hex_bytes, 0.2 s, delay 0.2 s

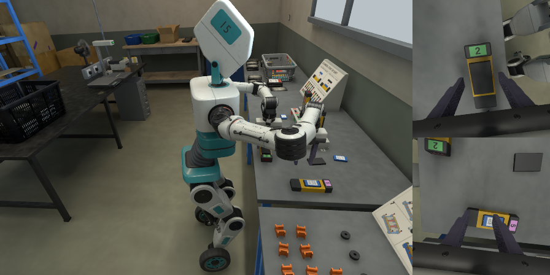R 398 658 803, 0 100 0, 99 0 -14, 51. L 289 722 1032, 0 100 -1, -99 0 13, 77. Base. Camera 1595, -3 53 85, 100 6 0

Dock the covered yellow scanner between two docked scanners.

8BF77982780080080065C65177868C7F07FB642655800800800
